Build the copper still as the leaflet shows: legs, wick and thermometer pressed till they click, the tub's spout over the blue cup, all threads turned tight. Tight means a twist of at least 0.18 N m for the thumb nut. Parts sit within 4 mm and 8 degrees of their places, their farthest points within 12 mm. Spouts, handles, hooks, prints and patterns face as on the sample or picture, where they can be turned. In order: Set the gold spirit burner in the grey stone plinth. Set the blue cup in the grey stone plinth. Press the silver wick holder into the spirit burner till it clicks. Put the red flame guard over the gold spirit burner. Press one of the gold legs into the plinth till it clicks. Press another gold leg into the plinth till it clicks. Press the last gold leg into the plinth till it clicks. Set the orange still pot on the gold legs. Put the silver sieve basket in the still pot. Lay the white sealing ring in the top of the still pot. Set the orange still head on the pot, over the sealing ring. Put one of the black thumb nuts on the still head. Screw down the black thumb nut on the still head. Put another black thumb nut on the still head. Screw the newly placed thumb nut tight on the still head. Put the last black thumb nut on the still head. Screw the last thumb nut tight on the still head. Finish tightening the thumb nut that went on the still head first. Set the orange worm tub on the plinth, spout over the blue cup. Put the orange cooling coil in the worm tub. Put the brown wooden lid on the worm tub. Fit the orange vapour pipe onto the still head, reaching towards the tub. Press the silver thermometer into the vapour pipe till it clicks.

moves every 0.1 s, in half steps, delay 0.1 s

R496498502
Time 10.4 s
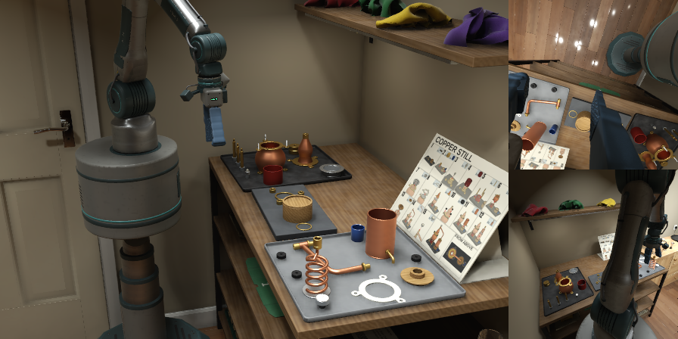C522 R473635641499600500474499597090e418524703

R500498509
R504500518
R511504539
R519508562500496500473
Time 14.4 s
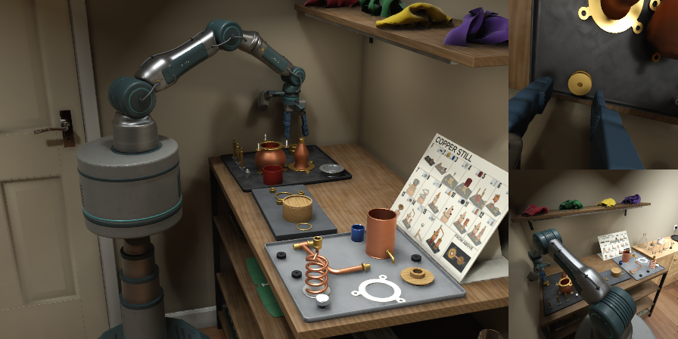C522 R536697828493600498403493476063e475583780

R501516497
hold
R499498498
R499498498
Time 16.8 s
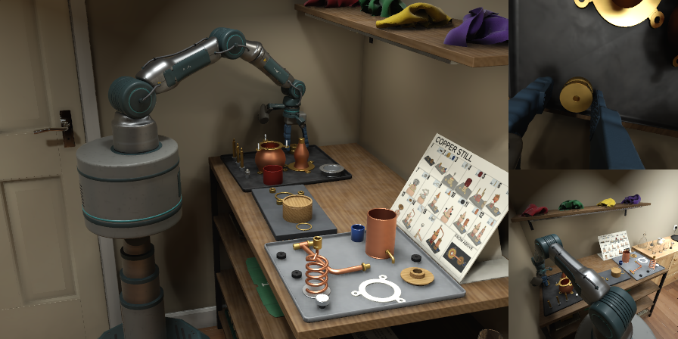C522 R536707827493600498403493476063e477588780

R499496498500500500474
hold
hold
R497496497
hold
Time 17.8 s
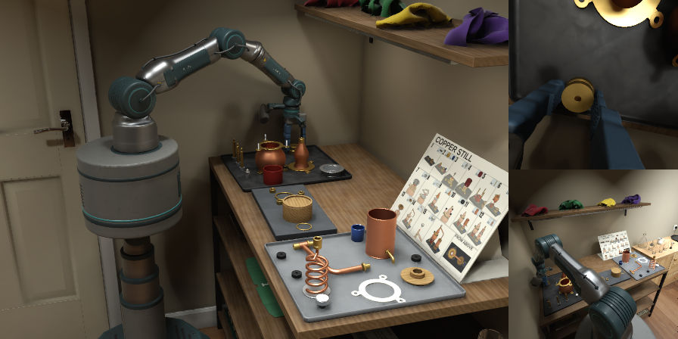C522 R536706827493600498403493476047e477587780

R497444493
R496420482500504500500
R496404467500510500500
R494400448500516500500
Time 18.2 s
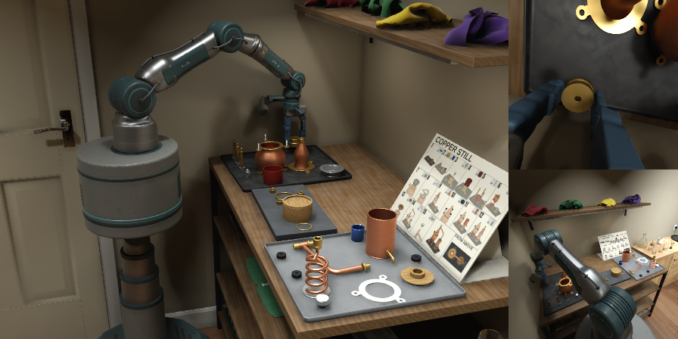C522 R536694825493600499403493478047e474576776

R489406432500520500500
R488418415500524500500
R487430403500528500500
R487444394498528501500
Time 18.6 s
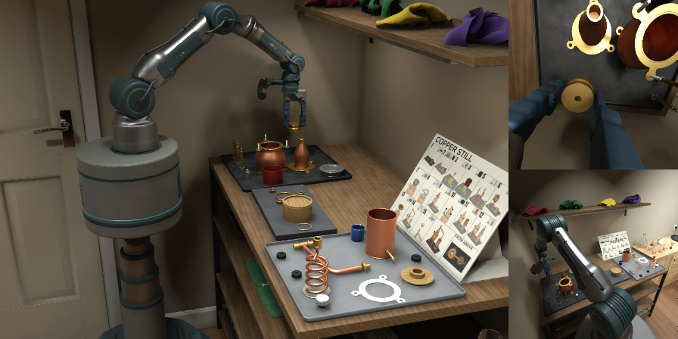C522 R534676810494600500400494493047e468559764

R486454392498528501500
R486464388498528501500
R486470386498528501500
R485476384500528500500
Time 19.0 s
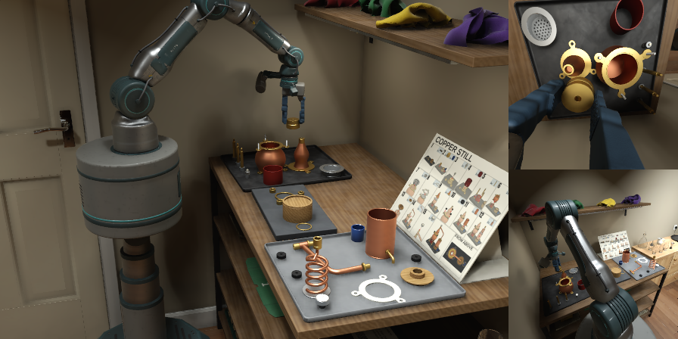C522 R532667788494600501401494513047e464547751

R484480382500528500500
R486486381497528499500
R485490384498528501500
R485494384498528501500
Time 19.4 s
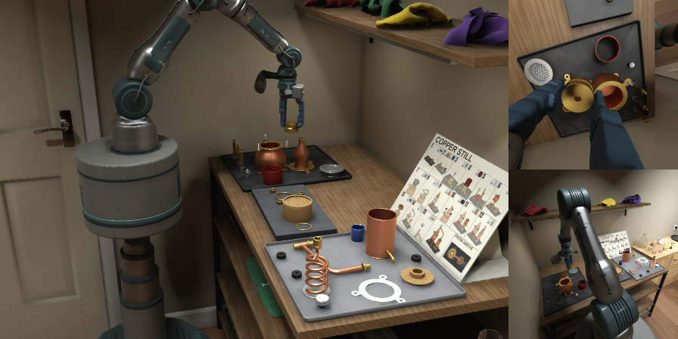C522 R529664764495600502406494533047e459540739

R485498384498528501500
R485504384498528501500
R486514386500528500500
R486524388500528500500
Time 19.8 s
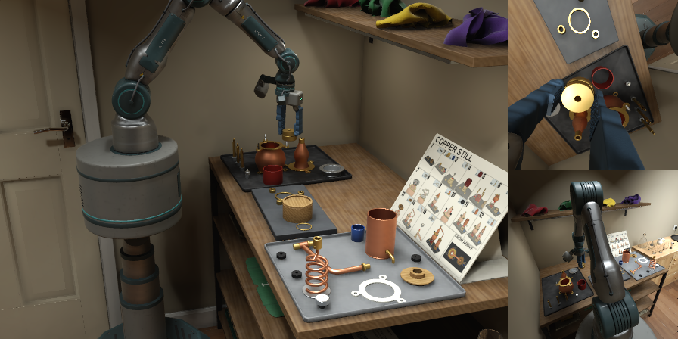C522 R526664743494600504413493549047e458538731

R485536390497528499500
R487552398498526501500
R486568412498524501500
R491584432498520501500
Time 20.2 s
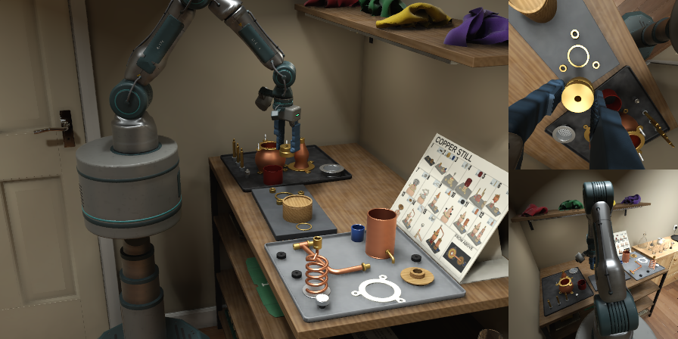C522 R524672720495600505425493565047e460539720

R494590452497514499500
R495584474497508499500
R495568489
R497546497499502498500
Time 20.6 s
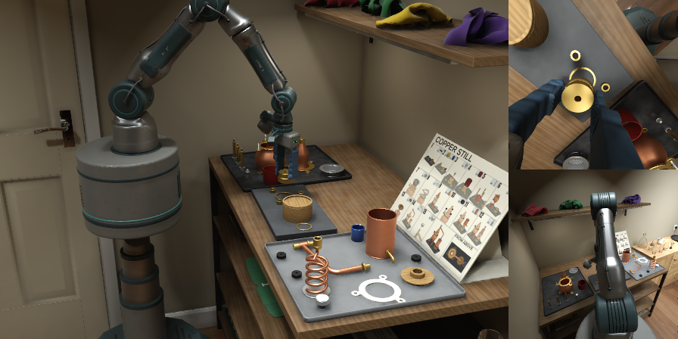C522 R523692709495600505433493573047e472550713

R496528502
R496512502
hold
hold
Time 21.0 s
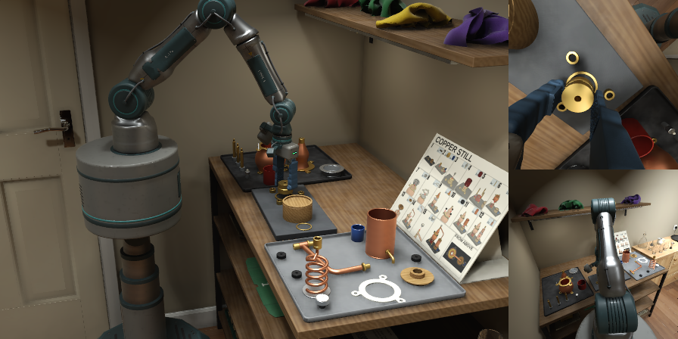C522 R522698709496600505433493574047e474552713

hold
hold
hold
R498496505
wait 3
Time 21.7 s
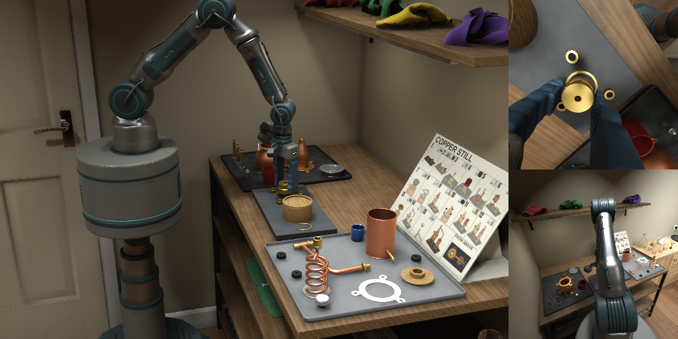C522 R523697709496600505433493574047e474552713

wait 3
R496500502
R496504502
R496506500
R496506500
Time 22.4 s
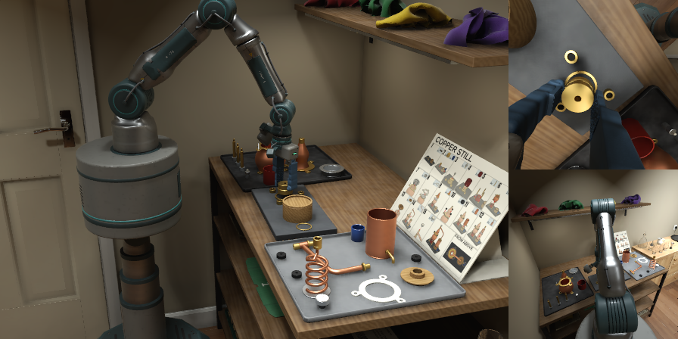C522 R522698709496600505433493574047e475553713

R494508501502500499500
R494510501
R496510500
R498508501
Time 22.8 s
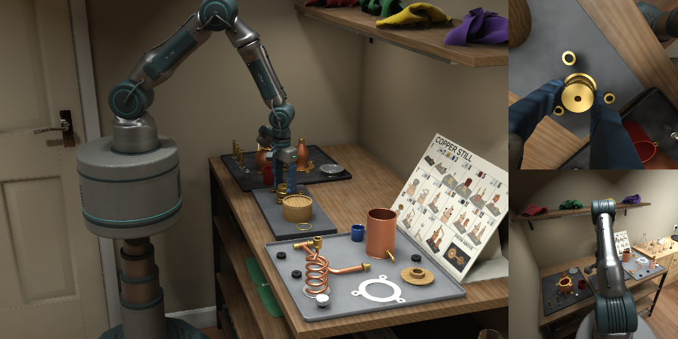C522 R522701709496600506433493574047e476554712

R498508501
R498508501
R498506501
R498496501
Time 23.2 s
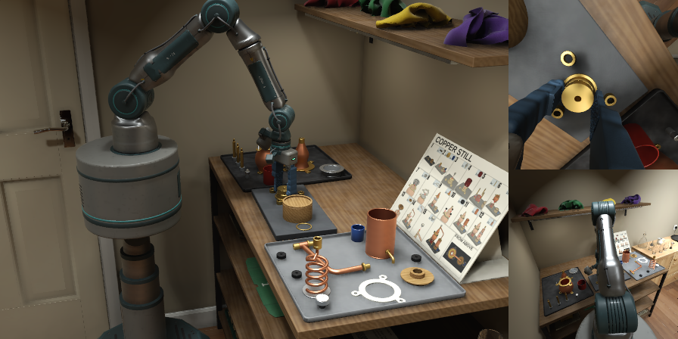C522 R522702709496600506433493574047e477555712

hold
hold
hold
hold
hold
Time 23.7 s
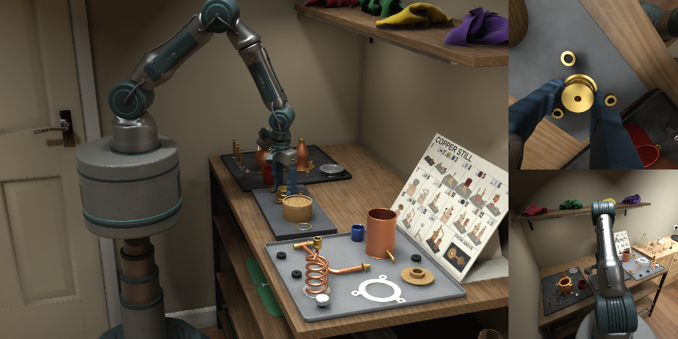C522 R522702709496600506433493574047e477555712

R498498501500500500510
hold
hold
hold
hold
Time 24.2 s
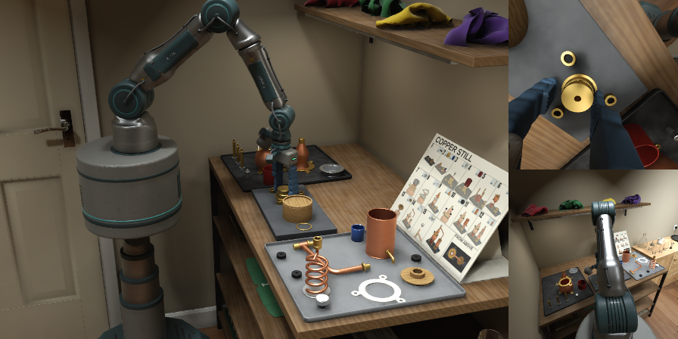C522 R522702709496600506433492574057e477555712

hold
R495492504
R494484505
R494470505
R496458502
R503446497500498500500
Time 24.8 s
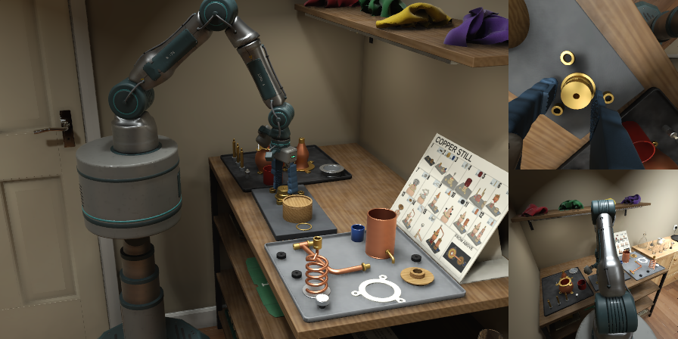C522 R521698710496600506433493574057e474552713

R509442487500494500497
R523446463499486498500
R539456441499478498500
R550468422499470498500
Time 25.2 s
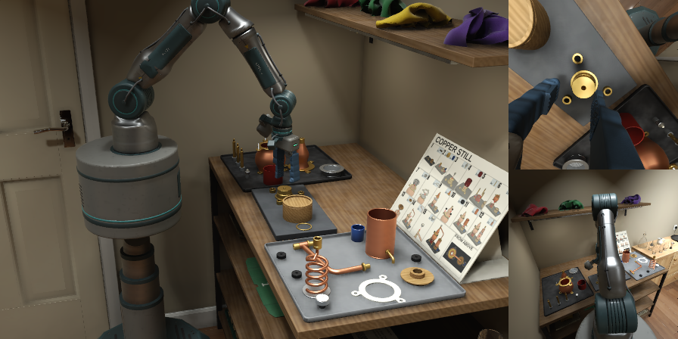C522 R525688705496600506428493569054e470548710

R557478413498464496500
R558486410497460497500
R558488410496460495500
R559492412496460495500
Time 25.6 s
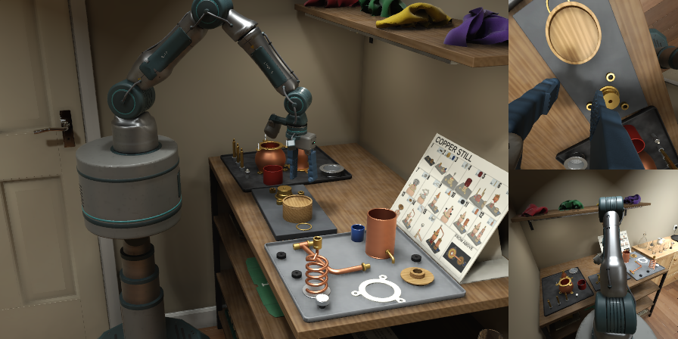C522 R536684689496600505414494551054e472552703

R558494410496460495500
R560496409497458497500
R560498409497458497500
R558502410496460495500
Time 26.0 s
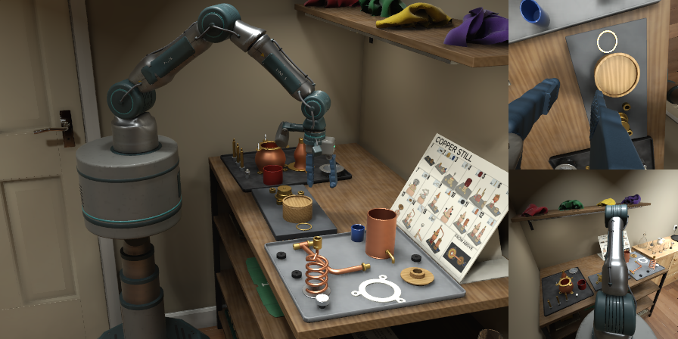C522 R548683670497600503403497524054e478561695

R558504410496460495500
R559508412496460495500
R559514412497462497500
R553524419497468497500
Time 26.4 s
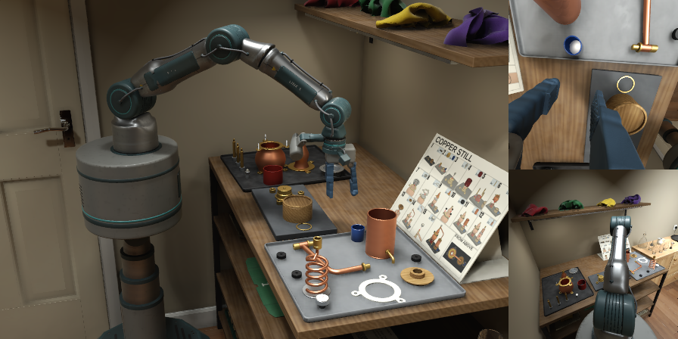C522 R563685649499600501400499491054e486582683

R548532428497476497500
R532542450497486497500
R518546472
R507536492
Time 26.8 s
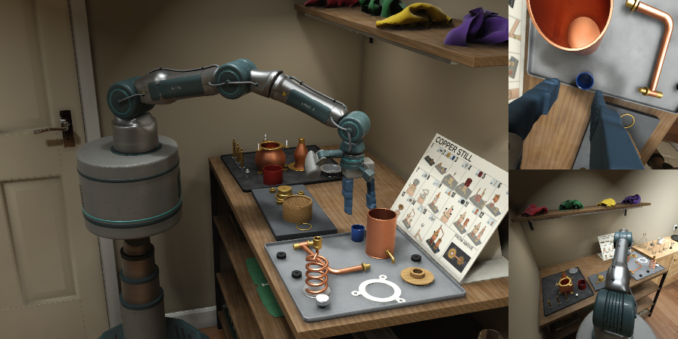C522 R572693635499600500403499476054e490604677

R500522500
R497508503499500498500
hold
hold
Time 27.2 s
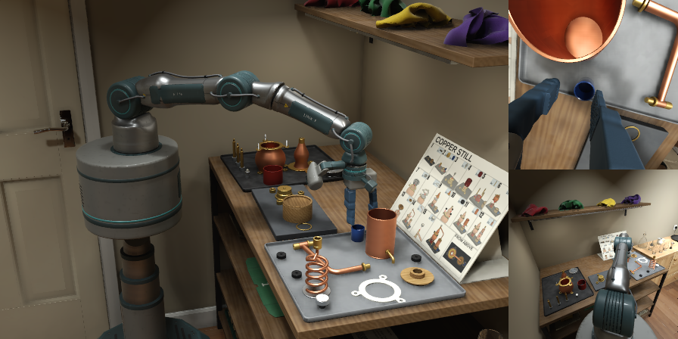C522 R573698635500600499403499476054e491607677

R496496502
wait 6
R493496503
hold
hold
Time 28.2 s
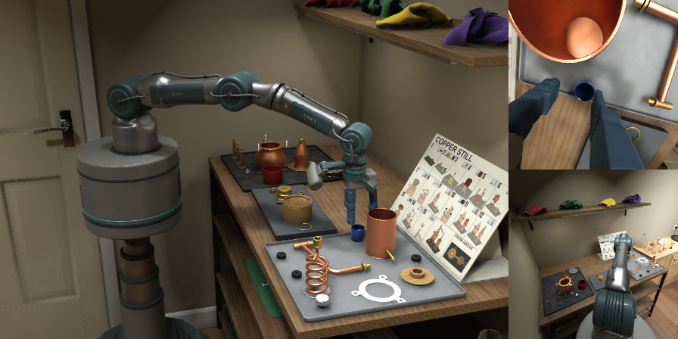C522 R572698635500600499403499476054e491606677

hold
R492502501
R487508501502500499500
R487518499
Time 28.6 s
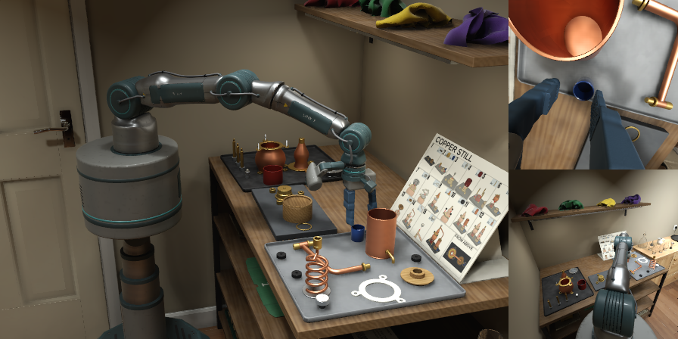C522 R572699635500600499403500476054e490605677

R489526500
R492530501
R497526503
R501518502
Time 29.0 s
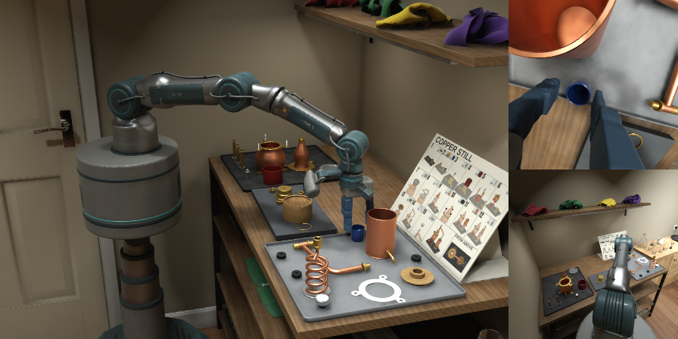C522 R571705634500600500403500476054e491608676

R499512503
R499502503
hold
R497496503500500500479
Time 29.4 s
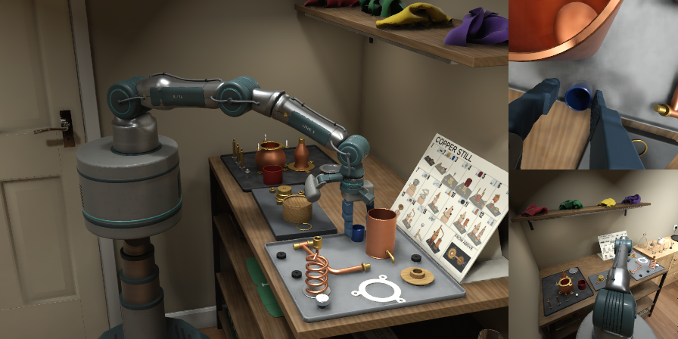C522 R571707635500600500403500476054e491611676

hold
hold
hold
hold
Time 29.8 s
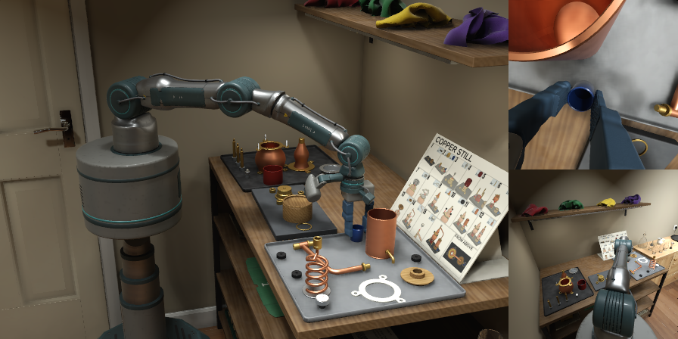C522 R571707635500600500403500476038e491611676

hold
R495496502499500498494
hold
hold
hold
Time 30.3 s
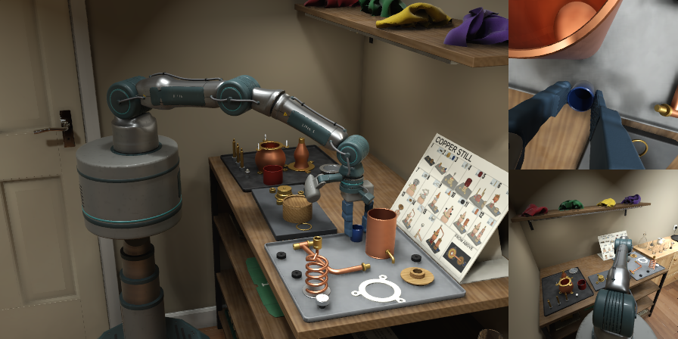C522 R571707635500600500403500476038e491610676

R496488502
R496476502
R488460503
R475452509
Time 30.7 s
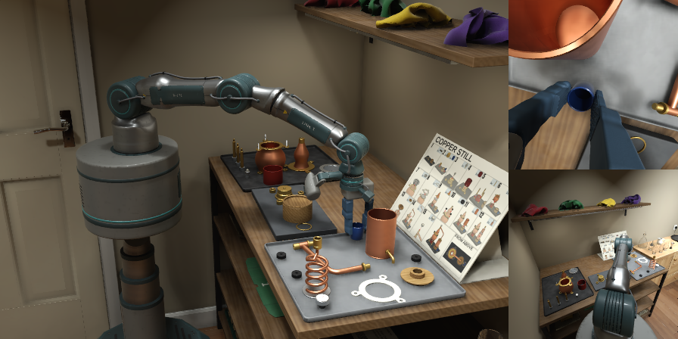C522 R571703635500600500403500476038e490606676

R448448517
R420452527501502502500
R398460535
R390472539501504502500
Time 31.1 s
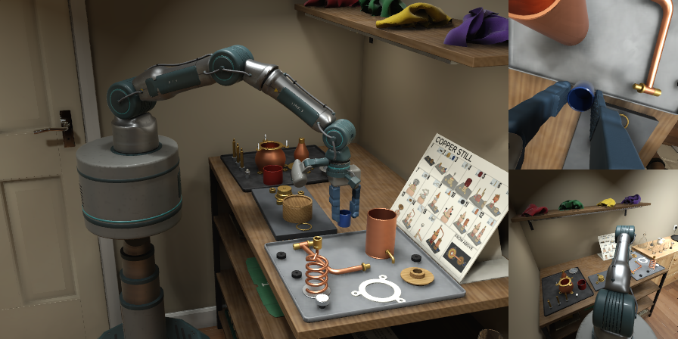C522 R557694639501600500403501477038e483581679

R392486538
R401496534501502502500
R422510527
R445520518
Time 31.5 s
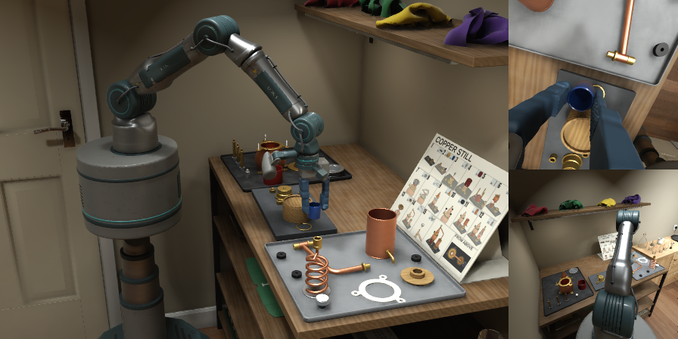C522 R537693646501600500402501478038e474565681

R469526510
R488522503
R496512502
hold
